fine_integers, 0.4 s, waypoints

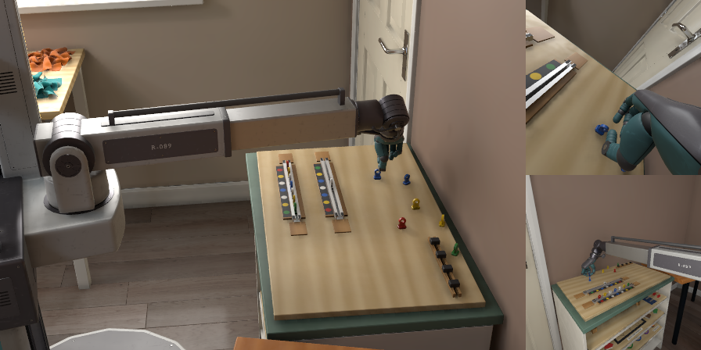R 831 15 829, -2 -7 -100, 38 92 -7, 1, tips 17 34 104, 19 63 105, 6 36 87, -8 31 78, -18 32 70. Base. Camera 72 -1527 1793, 23 84 -50, 96 -29 -3
83081,1515,82931,-6059,-30729,1148,83,1716,3361,10423,1852,6262,10475,650,3626,8655,-845,3115,7797,-1826,3213,7020,0,0,0

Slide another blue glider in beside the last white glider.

82657,1637,80703,-7133,-30456,1149,0,1716,3861,10423,1852,5762,10375,655,3651,8622,-846,3102,7742,-1792,3217,7009,5,-2,0
